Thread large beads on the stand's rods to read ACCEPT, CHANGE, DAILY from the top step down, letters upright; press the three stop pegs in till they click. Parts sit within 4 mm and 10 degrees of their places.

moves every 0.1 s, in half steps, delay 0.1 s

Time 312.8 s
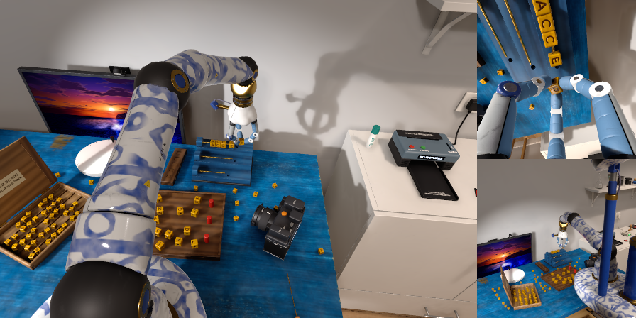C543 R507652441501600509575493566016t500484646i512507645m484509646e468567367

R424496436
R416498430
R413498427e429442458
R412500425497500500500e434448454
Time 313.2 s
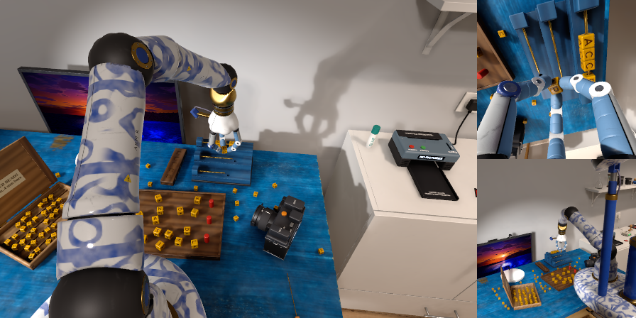C543 R491652428501599510575493566016t500484646i512507645m484509646e454552360

R412504425e443454452
R413510427
R413528427
R416544430
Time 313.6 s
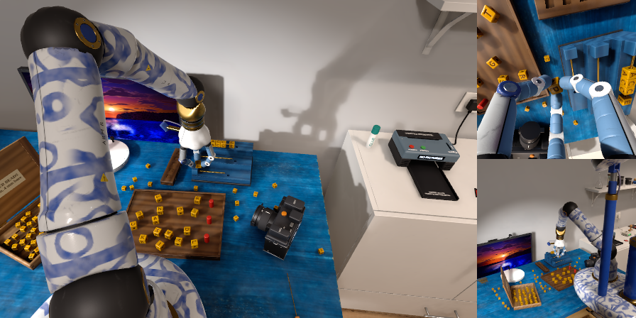C543 R472653411501600510575493566016t500484646i512507645m484509646e441541349

R428556441t500503499i499500500m504496498
R445562452
R468560472
R487550488
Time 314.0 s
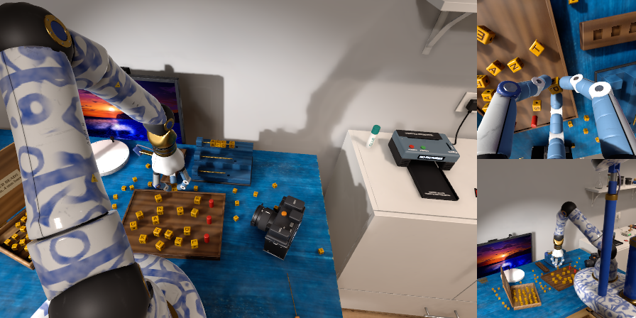C543 R456665398501600509575493566017t500483646i512507645m484509646e434540346

R496532495
R500516500
hold
hold
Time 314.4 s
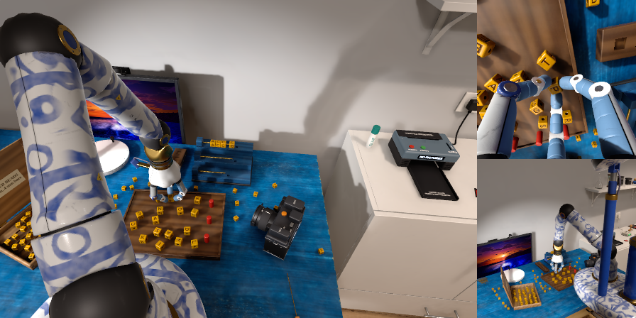C543 R454673396501600509575494566017t500483647i512507645m484509646e434544350

hold
hold
Rt500502499m502498499
Rt500501500i499500500m501500500
Rt500499500i501501500m499500500
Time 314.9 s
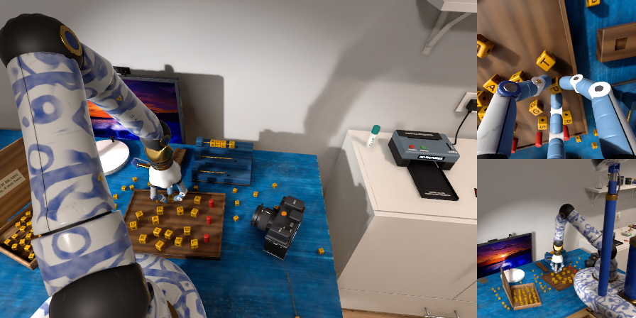C543 R454673397501600509575494566017t500483647i512507645m484509646e434544350

Rt500498500i502501500m498501500
Rt500497500i503501500m498501500
Rm498501500
Ri503502501m499500500
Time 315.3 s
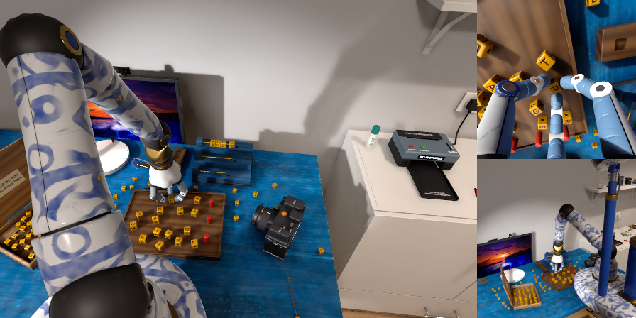C543 R454673397501600509575494566021t500481647i513508645m483511647e434544350

Rt500499500i503502501m500499500
R500496500i503502501
R500488500
R500478500500498500500
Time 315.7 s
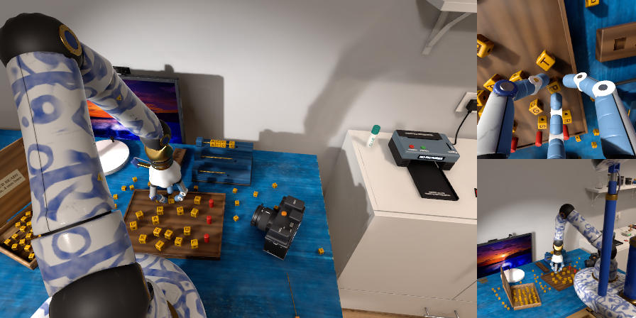C543 R454672397501600509575494566025t500479647i517510646m482510647e434544350

R500472500499492498500
R500476500500476497500
R500488500500456497500i501500500
R501496502499440496500
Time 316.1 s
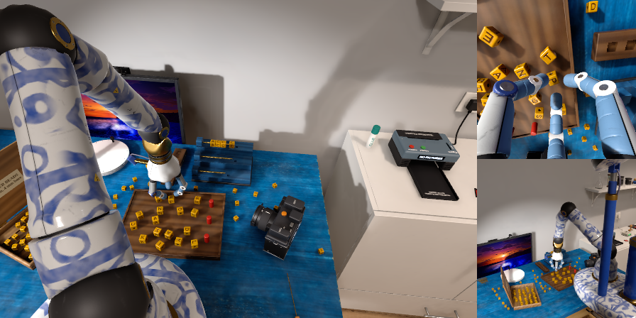C543 R454668397501600509565493575025t500479647i517510646m482510647e434541347

R500500503499434493500
R501500502500446494500
R501500502500466497500
R500500500500484500500
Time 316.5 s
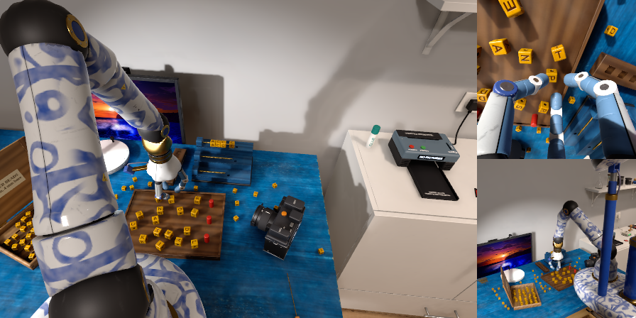C543 R454667397501600509527491596026t500479647i518510646m482510647e439539347

hold
hold
R500502497500488500500e498502501
R502506496500476500500
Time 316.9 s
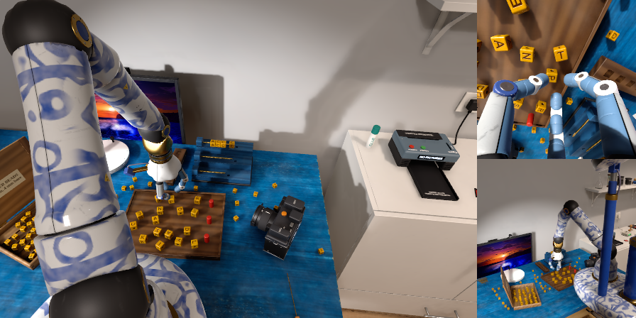C543 R454668397501600509522491597026t500479647i518510646m482510647e440539347

R503518495500472500500
R503528495498474501500
R500528497498484501500
R499518498500494500500
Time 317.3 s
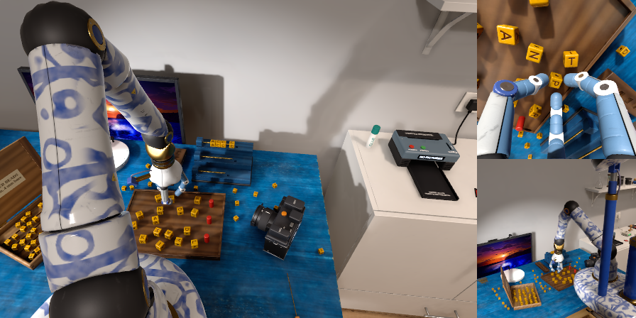C543 R455672396499600508503492600026t500479647i518510646m482510647e443540350

R499508498
hold
hold
hold
Rt500506500i496498500m504498500
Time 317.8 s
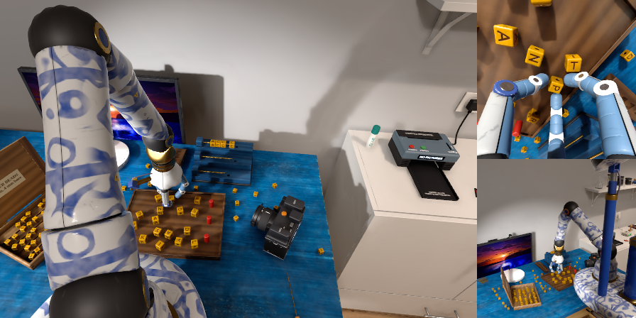C543 R455674396499600509501491600026t500479647i518510646m482510647e444542351

hold
Rt500506500i496498500m505498500
Rt500501499i499500499m502499499
Rt500504498i495497497m506497497
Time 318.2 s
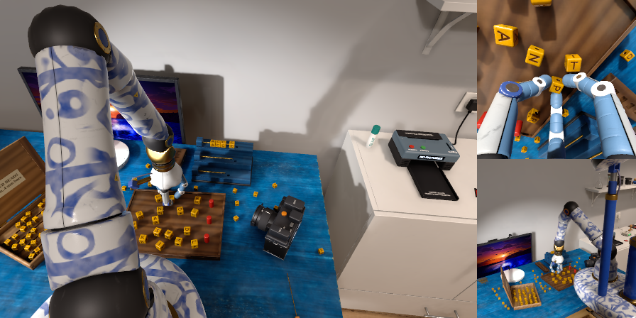C543 R455674396499600509501491600019t500484647i516509647m484509647e444542351

Ri494497497
R500496500
R502488499
R503468500
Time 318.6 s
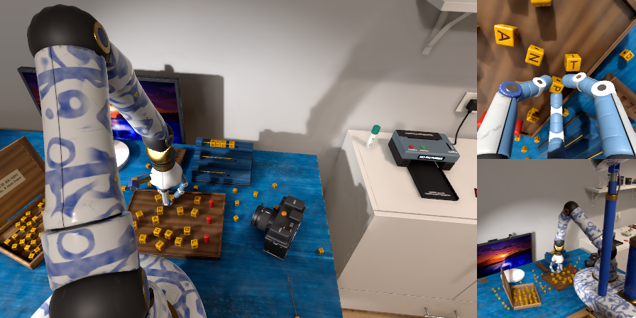C543 R455673396499600509501491600018t500485647i516509646m485509647e444541351

R504440505
R516424515500502500500
R537420531499504498500
R559434550499508498500
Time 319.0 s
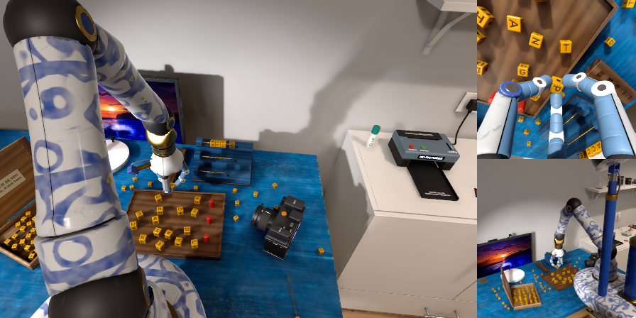C543 R457660398499600509502491600018t500485647i515509646m485509647e444535345

R575460565500510500500
R587484573500510500500
R589496576500510500500
R588500575500510500500
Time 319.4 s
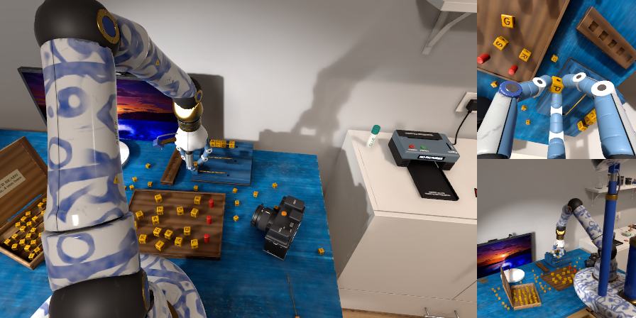C543 R475652412499600508510492599018t500485647i515509646m485509647e450537348

R588500575502512499500
R588502575503512500500
R590502573503510500500
R584502570503510500500
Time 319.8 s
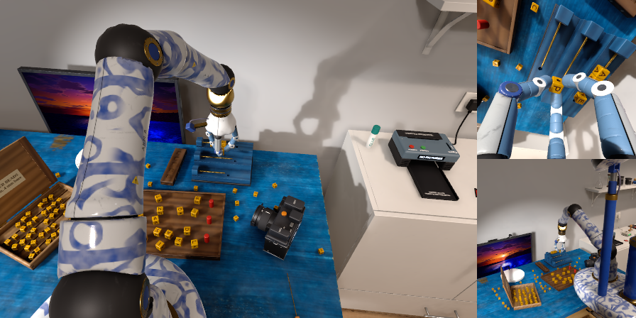C543 R494652429500600508518492598018t500485647i515509646m485509647e460550359

R576500564503510500500
R557500548
R533502529502504499500
R515500514
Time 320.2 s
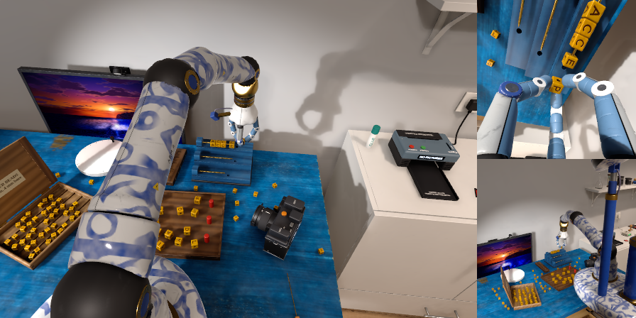C543 R509652441500600508524492597018t500485647i515509646m485509647e473565366

hold
R500500500503500500500
hold
R498498501
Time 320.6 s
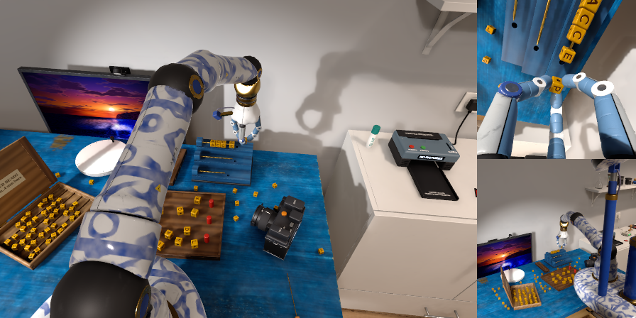C543 R510652442501600509524491597018t500485647i515509646m485509647e475568367

hold
R500500500
R500502500
R498506501499500498500
R498516501499500496500
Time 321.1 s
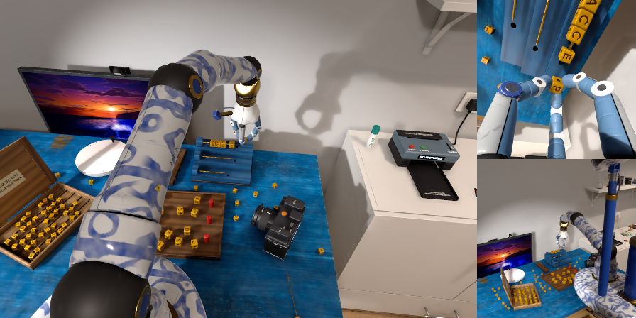C543 R510652442501600509524491597018t500485647i515509646m485509647e474568367

R498524504499498496500
R498524501i494499498
R498518501
R496510501
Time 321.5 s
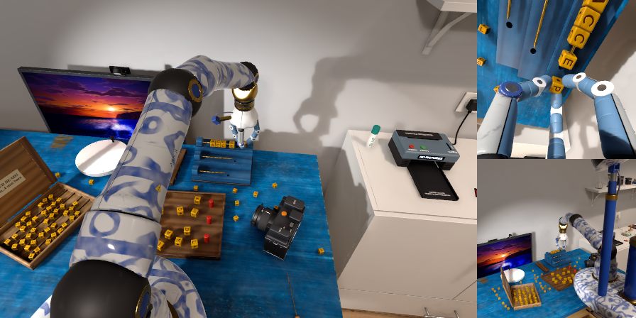C543 R510657443503600508523492597018t500485647i515509646m485509647e474571368

R493504501
R487502500499500498500
R483500502e480500501
R480498501
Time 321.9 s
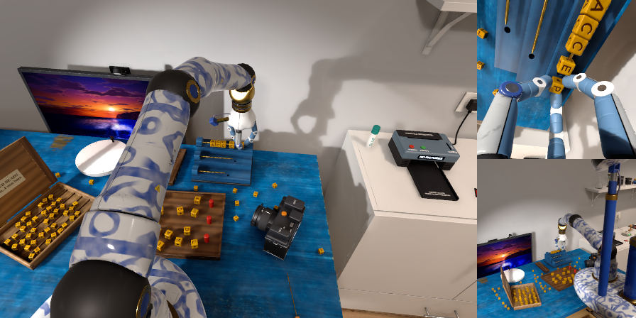C543 R508658443504600507523492597018t500485646i515509646m485509647e473571368

R480498501
R482500500t500502499i495497498m506499497
R482500500
R480498501
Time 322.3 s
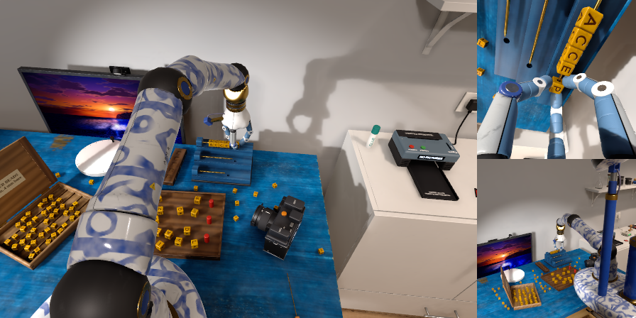C543 R503658443504600507523492597018t500485646i515510646m485509646e469571369

R483498502
R489500502
R493500501
hold
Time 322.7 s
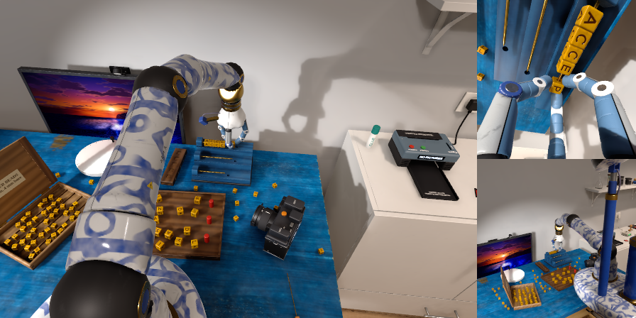C543 R500658444504600507523492597018t500485646i516509646m485509646e467570369

hold
hold
Rt500501499i497499499m503499499
Rt500501500i499500500m501500500
Rt500499500i501500500m499501500
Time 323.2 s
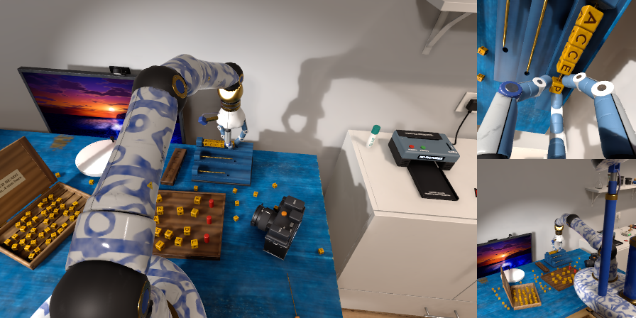C543 R500658444504600507523492597018t500485646i516509646m485509646e467570369

Rt500498500i502501500m499501500
Rt500497500m498501500
Ri502501500
Rt500497500i501501500
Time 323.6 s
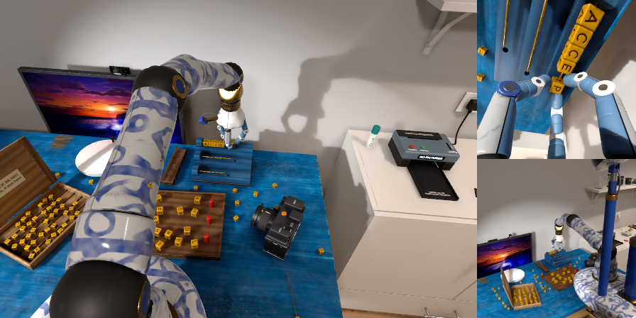C543 R500658444504600507523492597022t500483646i517510647m484510646e467570369

hold
R500496500
R500488500t500499500
R499480498500498500500
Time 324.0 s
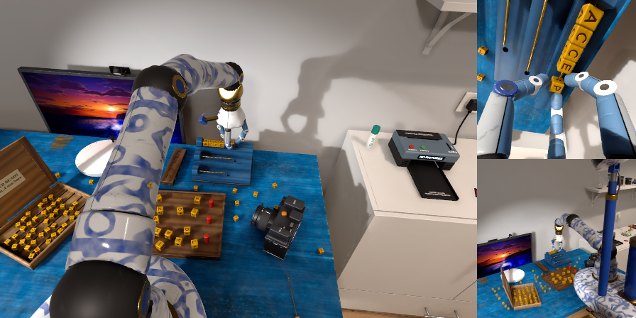C543 R500657444504600507523492597026t500480647i518511647m483511647e467570369

R496472495500494500500
R483476486500482500500
R464488470497460500500
R447496453494440500500
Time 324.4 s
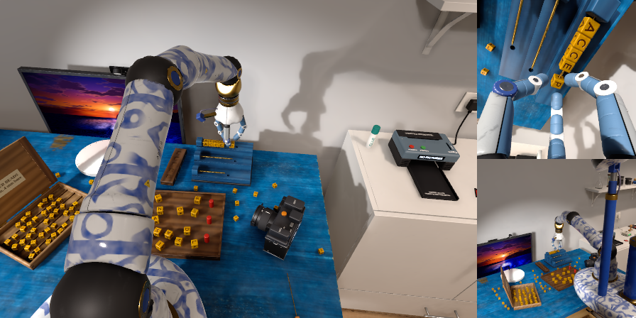C543 R497653441503600508512492599026t500479647i518511647m482511647e465565367

R436498444494428500500
R428498438494420500500
R427498436494416500500e476446466
R428498438494416502500e481452466
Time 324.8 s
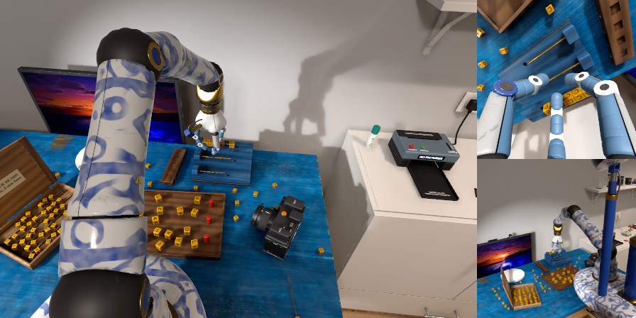C543 R482653429500600505457495590026t500479647i518511647m482511647e460551360

R428500438494416502500
R428508438495416504500
R427520436497418505500
R428536438497418505500
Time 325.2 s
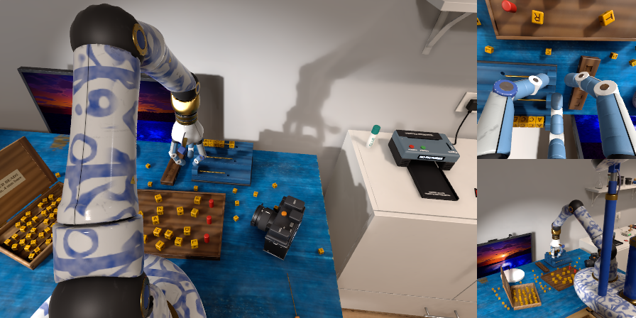C543 R466654415497600501411496546026t500479647i518511647m482511647e457541353

R428552438498418504500
R432554440500422506500
R437542446499428508500
R453526458500444506500
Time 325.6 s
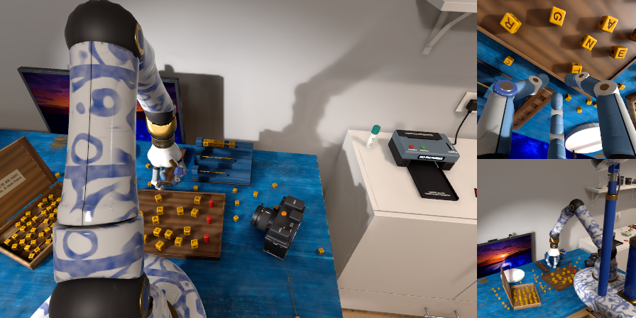C543 R450665401494600497401493486026t500479647i518511647m482511647e457540351

R473510475500468503500
R487502488500486503500
R496500495
hold
